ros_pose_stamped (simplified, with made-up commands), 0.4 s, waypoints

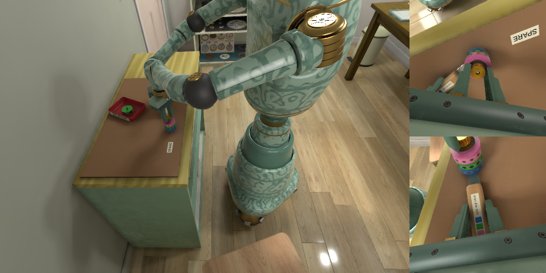R 501 -86 28, -12 69 -71, 99 16 0, 27. L 484 17 79, 0 0 -100, 70 71 0, 24. Base. Camera 397 739 728, -6 -67 -74, -99 15 -6
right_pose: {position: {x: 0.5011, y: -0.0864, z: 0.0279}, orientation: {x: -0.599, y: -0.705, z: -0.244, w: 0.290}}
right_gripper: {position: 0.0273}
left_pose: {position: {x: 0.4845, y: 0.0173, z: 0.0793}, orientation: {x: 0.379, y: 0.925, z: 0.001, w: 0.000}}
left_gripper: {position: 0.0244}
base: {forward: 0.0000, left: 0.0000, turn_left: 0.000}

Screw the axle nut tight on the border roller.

right_pose: {position: {x: 0.5014, y: -0.0863, z: 0.0282}, orientation: {x: -0.598, y: -0.705, z: -0.247, w: 0.290}}
right_gripper: {position: 0.0000}
left_pose: {position: {x: 0.4850, y: 0.0173, z: 0.0798}, orientation: {x: 0.739, y: 0.674, z: -0.002, w: -0.002}}
left_gripper: {position: 0.0000}
